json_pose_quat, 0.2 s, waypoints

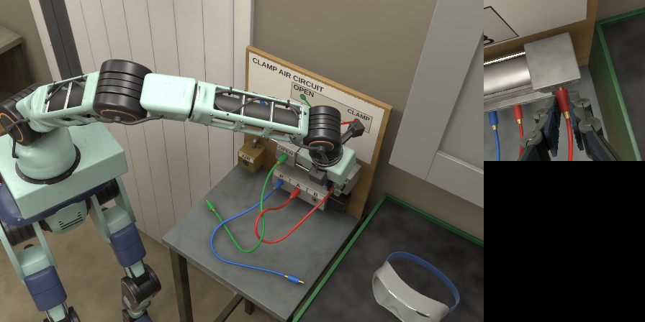R 486 489 168, -13 38 -92, 95 32 -1, 13. Base. Camera 1011 -148 1075, -56 41 -72, 58 82 1
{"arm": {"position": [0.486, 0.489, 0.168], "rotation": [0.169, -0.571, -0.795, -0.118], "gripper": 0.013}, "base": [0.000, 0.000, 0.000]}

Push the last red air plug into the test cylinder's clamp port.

{"arm": {"position": [0.479, 0.506, 0.172], "rotation": [0.182, -0.567, -0.793, -0.127], "gripper": 0.000}}
